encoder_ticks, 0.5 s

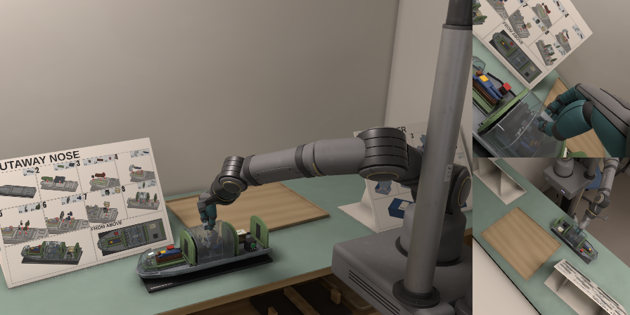R joints -111 60 -66 93 20 36 53, 370 413 122, 10 -4 -99, 99 3 10, 7, tips 13 31 104, 17 50 105, 3 50 105. Torso joints 577. Base. Camera -670 864 710, 84 -42 -34, -44 -90 2
789,2726,1296,3104,2279,2458,2655,7,13,31,104,17,50,105,3,50,105,577,0,0,2048

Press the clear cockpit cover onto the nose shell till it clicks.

825,2696,1326,3110,2296,2440,2624,0,14,45,100,17,39,102,3,45,103,576,0,0,2048
